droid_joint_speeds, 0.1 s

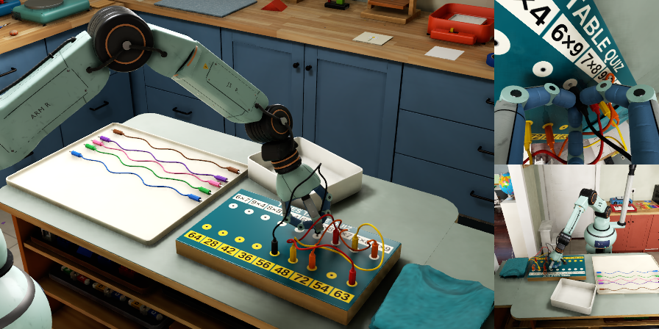R joints 34 43 83 -29 31 63, 476 -438 861, 7 -44 -89, 28 -85 45, 9, tips 0 -10 128, 12 6 130, -12 5 130. Torso joints 248. Base. Camera -552 -984 1669, 71 50 -49, 57 -82 -2

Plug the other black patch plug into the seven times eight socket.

[0.23, 0.26, -0.69, 1.35, 0.84, -1.74, 1.00, 0.000, 0.031, -0.009, -0.009, -0.020, 0.001, 0.016, -0.015, 0.000, 0.000, 0.000, 0.000, 0.00]
